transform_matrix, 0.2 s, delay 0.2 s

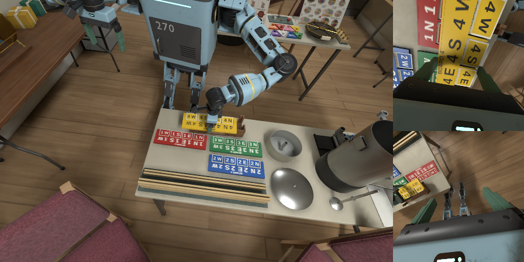R 409 -140 449, 0 0 -100, 0 -100 0, 110. L 363 286 109, -17 -4 -98, -96 -22 17, 93. Base. Camera 923 343 833, -55 -12 -83, -30 95 6
right matrix: 1.000 0.000 0.000 0.409 0.000 -1.000 0.002 -0.140 0.000 -0.002 -1.000 0.449; gripper: 0.110
left matrix: 0.221 -0.960 -0.170 0.363 -0.975 -0.218 -0.036 0.286 -0.003 0.173 -0.985 0.109; gripper: 0.093
base: 0.000 0.000 0.000

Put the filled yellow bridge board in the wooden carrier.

right matrix: 1.000 0.000 0.001 0.409 0.000 -1.000 0.001 -0.140 0.001 -0.001 -1.000 0.449
left matrix: 0.222 -0.969 -0.108 0.307 -0.975 -0.222 -0.019 0.313 -0.006 0.110 -0.994 0.099; gripper: 0.090
